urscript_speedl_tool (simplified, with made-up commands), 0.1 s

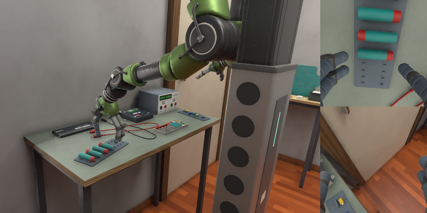R 313 186 1397, -12 65 75, 99 0 17, 126, tips 0 -75 146, 12 74 147, -12 74 147. L -178 347 808, 0 100 1, -89 0 45, 74, tips 0 46 145, 12 -45 147, -12 -44 147. Base. Camera 404, 1 27 96, 100 -5 0

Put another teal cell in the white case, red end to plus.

right: speedl(in_tool([0.000, 0.000, 0.000, 0.00, 0.00, 0.00]), a=5)
right: rq_move(0)
right: set_thumb([0.000, 0.000, 0.000])
right: set_index([0.000, 0.000, 0.000])
right: set_middle([0.000, 0.000, 0.000])
left: speedl(in_tool([0.002, -0.001, -0.003, 0.00, 0.00, 0.00]), a=5)
left: rq_move(105)
left: set_thumb([0.000, 0.000, 0.000])
left: set_index([0.000, 0.000, 0.000])
left: set_middle([0.000, 0.000, 0.000])
set_base([0.000, 0.000, 0.00])
